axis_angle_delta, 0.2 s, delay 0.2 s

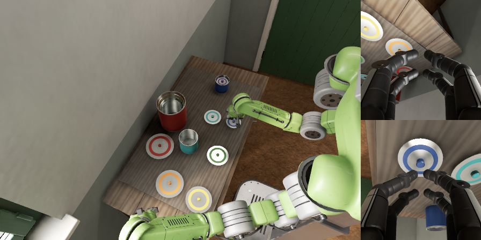R 397 -258 66, 15 -34 -93, 91 40 0, 8, tips 18 -12 147, 18 12 147, -18 12 147, -18 -12 146. L 520 420 245, 25 -28 -93, 75 67 0, 8, tips 18 12 146, 18 -12 147, -18 -11 146, -18 11 146. Base. Camera 281 491 1167, 29 -46 -84, -90 -44 -6

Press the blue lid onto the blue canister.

right position: 0.1 0.0 -1.8; rotation: 0.38 -0.52 0.77 0.2; gripper: 0.8; thumb: 0.0 0.0 0.0; index: 0.0 0.0 0.0; middle: 0.0 0.0 0.0; ring: 0.0 0.0 0.0
left position: 0.0 0.0 0.0; gripper: 0.8; thumb: 0.0 0.0 0.0; index: 0.0 -0.1 0.0; middle: 0.0 0.0 0.0; ring: 0.0 0.0 0.0
base: 0.0 0.0 0.0
